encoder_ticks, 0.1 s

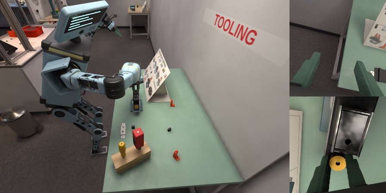R joints 125 43 -105 111 -86 79 142, 467 -190 928, 0 0 -100, -97 -26 0, 24. L joints 114 80 -46 131 -90 92 42, 427 350 1186, 65 -10 -76, -15 -99 0, 58. Torso joints 420. Base. Camera 335 -997 1590, 18 73 -66, 97 -23 1
3470,2536,851,3313,1065,2949,3663,24,3340,2958,1527,3533,1027,3097,2523,58,420,0,0,2048

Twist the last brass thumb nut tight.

3469,2538,853,3316,1062,2952,3853,17,3340,2958,1527,3534,1027,3097,2523,58,420,0,0,2048
